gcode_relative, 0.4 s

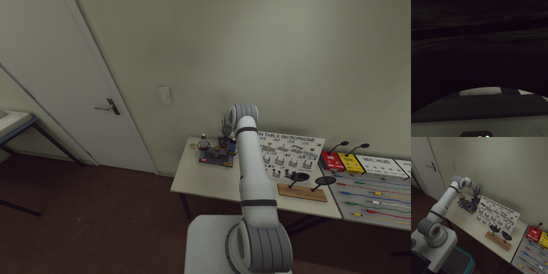R 718 6 25, 1 0 -100, -16 -99 0, 65. Base. Camera 5 151 849, 69 0 -72, 1 -100 0

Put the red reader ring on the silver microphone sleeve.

G91 G1 X0.4 Y0.0 Z-4.3 A0.0 B0.0 C0.0 S40.5
